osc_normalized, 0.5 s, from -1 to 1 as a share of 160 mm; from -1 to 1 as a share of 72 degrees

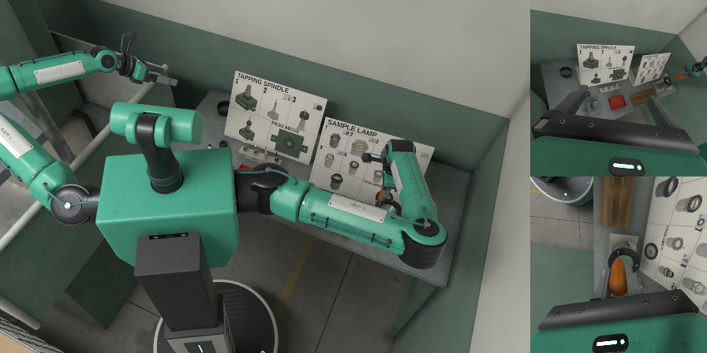R 207 -664 1087, -1 0 -100, 97 -24 -1, 25. L 562 43 1345, 23 -78 -58, -85 -45 27, 110. Base. Camera -562 -188 2283, 59 -5 -81, -9 -100 -1

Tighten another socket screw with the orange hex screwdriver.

[-0.008, 0.006, 0.002, 0.004, -0.003, 0.792, 1.00, 0.000, 0.000, 0.000, 0.000, 0.000, 0.000, -1.00, 0.000, 0.000, 0.000]
